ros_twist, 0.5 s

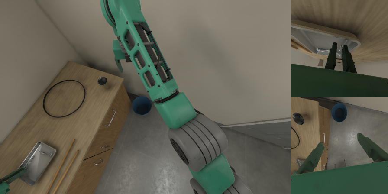R 560 31 1161, 0 0 -100, 0 -100 0, 104. L 120 761 821, 52 -28 -81, 48 88 0, 16. Base. Camera 256 -5 1551, 36 -3 -93, -8 -100 0

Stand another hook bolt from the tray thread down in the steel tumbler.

right_twist: {linear: {x: 0.000, y: 0.000, z: 0.000}, angular: {x: 0.00, y: 0.00, z: 0.00}}
right_gripper: {position: 0.104}
left_twist: {linear: {x: 0.004, y: 0.004, z: 0.003}, angular: {x: 0.00, y: 0.00, z: 0.00}}
left_gripper: {position: 0.016}
cmd_vel: {linear: {x: 0.000, y: 0.000}, angular: {z: 0.000}}
